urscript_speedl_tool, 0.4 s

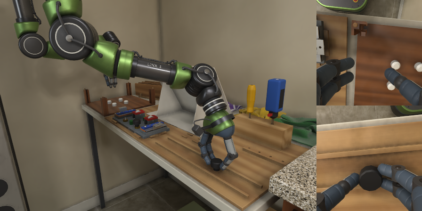R 151 328 539, -1 100 0, -57 -1 82, 26, tips 0 -21 145, 12 21 146, -12 22 146. L -274 200 1167, 0 100 0, -58 0 82, 44, tips 0 31 146, 12 -30 146, -12 -30 147. Base. Camera 366, -1 28 96, 100 5 0

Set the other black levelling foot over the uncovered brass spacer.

speedl(in_tool([0.003, 0.086, -0.151, 0.00, 0.00, -0.48]), a=5) # right
rq_move(234) # right
set_thumb([0.000, 0.003, -0.001]) # right
set_index([0.000, 0.000, 0.000]) # right
set_middle([0.000, 0.000, 0.000]) # right
speedl(in_tool([0.000, -0.001, 0.000, 0.00, 0.00, 0.00]), a=5) # left
rq_move(166) # left
set_thumb([0.000, 0.000, 0.000]) # left
set_index([0.000, 0.000, 0.000]) # left
set_middle([0.000, 0.000, 0.000]) # left
set_base([0.000, 0.000, 0.000])
